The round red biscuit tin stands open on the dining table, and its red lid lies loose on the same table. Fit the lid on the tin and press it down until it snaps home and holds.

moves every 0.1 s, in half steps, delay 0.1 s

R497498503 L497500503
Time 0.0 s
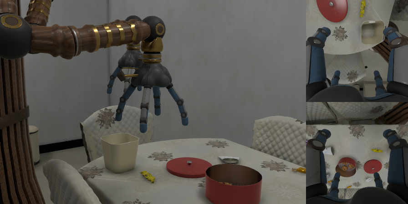C512 R500569517500600500520500598195t500390679i609500679m500609679r391500679e413505460 L479564617500600500480500402196t500610679i610500679m500390679r390500679e390508565

R505496514t500506500i494500500m500494500r506500500 L497492503
R515490533t500512500i489500500m500489500r511500500 L494480505
R525484553t500511500i489500500m500489500r511500500 L491464508
R533482570t500509500i489500500m500489500r511500500 L488450511
R537478580t500506500i489500500m500489500r511500500 L486438511
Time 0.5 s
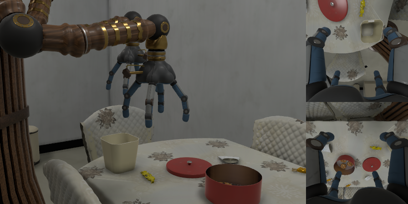C512 R504567525500600500520500598176t500402679i598500679m500598679r402500679e419504463 L478558617500600500480500402196t500610679i610500679m500390679r390500679e390507565

R540476586t500505500i489500500m500489500r511500500 L484430512e528470471
R541476588t500505500i489500500m500489500r511500500 L483426514e538460462
R540476586t500507500i489500500m500489500r511500500 L483426511e538464467
R541476585t500508500i489500500m500489500r511500500 L483428514e541456464
R541476588t500508500i489500500m500489500r511500500 L483426514e542460472
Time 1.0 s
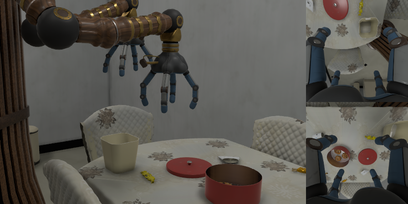C512 R516561548499600500520500598150t500412679i582500679m500582679r418500679e438499477 L474539620500600500480500402196t500610679i610500679m500390679r390500679e396501558

R541476588t500508500i489500500m500489500r511500500 L484430512e539476486
R541476588t500509500i489500500m500489500r511500500 L485440514e537480490
R543476589t500509500i488500500m500488500r512500500 L488454511e533476485
R541476588t500509500i488500500m500488500r512500500 L490468507e526476487
R543476586t500509500i488500500m500488500r512500500 L494482505e517484492
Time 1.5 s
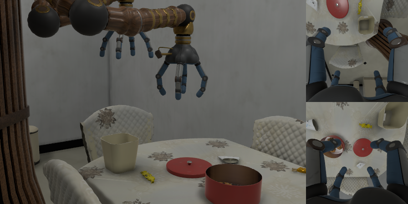C512 R529555572499600500520500598120t500425679i565500679m500565679r435500679e454490496 L471523623500600500480500402196t500610679i610500679m500390679r390500679e404492553

R540476586t500511500i487500500m500487500r513500500 L497492503
R536478579t500512500i487500500m500487500r513500500
R532480566t500512500i488500500m500488500r512500500
R524486549t500513500i494500500m500494500r506500500
R515490533t500513500i496500500m500496500r504500500
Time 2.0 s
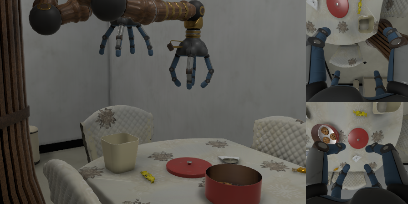C512 R540550592499600500520500598086t500442679i547500679m500547679r453500679e465479519 L471521623500600500480500402196t500610679i610500679m500390679r390500679e406490552

R505492517t500502499i496500499m500496499r504500499
R501494504t500509497i484500495m500484495r516500495
R499498499t500504500i500500499m500500499r501500500
Rt500508499i493500498m500493498r507500498
Rt500513496i487500494m500487494r513500494
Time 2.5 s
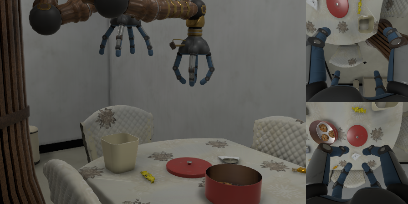C512 R542549596500600500520500598064t500455678i539500677m500539677r462500677e466476524 L471521623500600500480500402196t500610679i610500679m500390679r390500679e406490552

Rt500500501i505500502m500505502r494500501
hold
R494498500t500493503 L496498501
hold
hold
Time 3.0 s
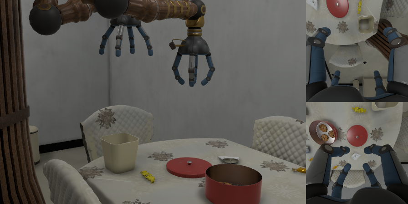C512 R541549596500600500520500598068t500456679i543500679m500543679r456500678e466477524 L471521623500600500480500402196t500610679i610500679m500390679r390500679e406490552

Ri501500500
hold
L497500500
R497502500 L497504500
R497510500e504504502 L497510500e504510499
R497518500e506514500 L497518500e507522499
R497526500e503526503 L497528500e507530499
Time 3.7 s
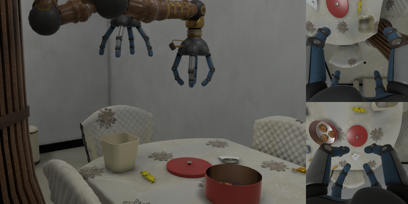C512 R541550596500600500520500598069t500455679i544500679m500544679r455500679e466477523 L470522623500600500480500402196t500610679i610500679m500390679r390500679e406491552

R497534500e501534504 L497534500e506534500
R497540500e500540506 L497540500e503540500
R497546500e500542506 L497548500e501544501
R497550500e500544506 L497552500e500544503
R497548500e500542506 L496546501e501544501
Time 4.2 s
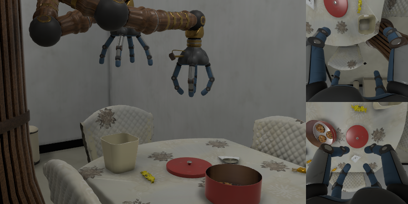C512 R541561596500600500520500598069t500455679i544500679m500544679r455500679e466487523 L470533623500600500480500402196t500610679i610500679m500390679r390500679e405502552

R497540500e501540504 L496540501e506542500
R497540500e501540504 L499542501e506542500
R497538500e501538504 L499540501e506540500
R497538500e500538506 L497538500e504540502
R497536500e501538504 L497538500e504538502
